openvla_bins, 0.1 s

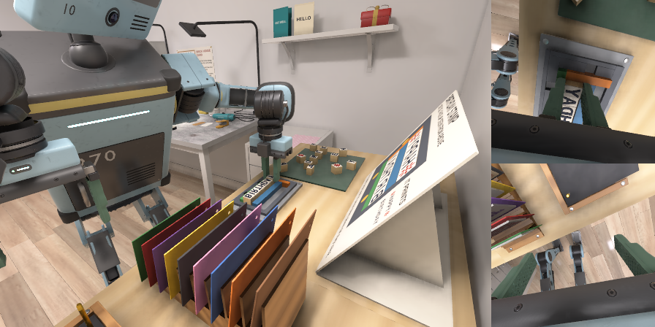R -264 97 328, 6 91 42, -74 32 -59, 110. L 76 36 695, 7 91 41, 81 19 -56, 23. Base. Camera 366, -7 -91 -41

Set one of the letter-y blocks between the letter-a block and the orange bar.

128 128 128 128 128 128 255 128 128 128 128 128 128 40 128 128 128
